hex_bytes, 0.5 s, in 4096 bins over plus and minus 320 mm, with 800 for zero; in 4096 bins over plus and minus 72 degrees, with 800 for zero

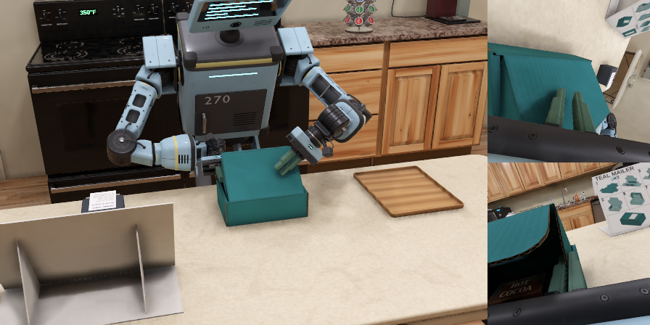R -80 715 1506, 16 2 -99, -99 4 -16, 2. L 93 671 1467, -74 65 -17, -63 -76 -13, 13. Base. Camera 1559, -1 40 91, 100 3 0

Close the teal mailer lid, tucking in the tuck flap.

7FE8047E68057FE802E098037FD8018007FC7FDE06800800800
